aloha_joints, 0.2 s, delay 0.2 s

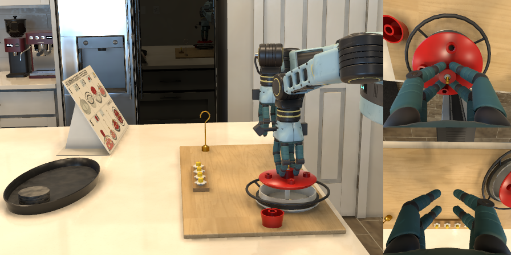R joints 76 39 -72 121 85 -103 -11, 380 -100 154, 0 0 -100, -1 100 0, 22, tips 19 -19 131, 19 19 131, -19 19 131, -19 -19 131. L joints 111 42 -118 124 -85 71 -6, 372 129 102, -1 0 -100, 12 -99 0, 4, tips 19 11 130, 19 -10 130, -19 -9 130, -19 10 130. Torso joints 783. Base. Camera 664 1528 567, -3 -97 -24, -100 4 -2
[1.929, 0.742, -2.053, 2.170, -1.475, 1.236, -0.101, 0.04, 0.019, 0.011, 0.130, 0.019, -0.010, 0.130, -0.019, -0.009, 0.130, -0.019, 0.010, 0.130, 1.323, 0.682, -1.261, 2.108, 1.480, -1.794, -0.198, 0.19, 0.019, -0.019, 0.131, 0.019, 0.019, 0.131, -0.019, 0.019, 0.131, -0.019, -0.019, 0.131, 0.783, 0.000, 0.000, 0.000]

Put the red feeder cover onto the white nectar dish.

[1.868, 0.719, -2.094, 2.160, -1.563, 1.185, -0.067, 0.00, 0.018, 0.005, 0.127, 0.019, 0.002, 0.124, -0.019, 0.002, 0.125, -0.019, -0.002, 0.124, 1.323, 0.682, -1.261, 2.109, 1.480, -1.794, -0.197, 0.19, 0.019, -0.018, 0.131, 0.019, 0.018, 0.131, -0.019, 0.019, 0.131, -0.019, -0.019, 0.131, 0.783, 0.000, 0.000, 0.000]
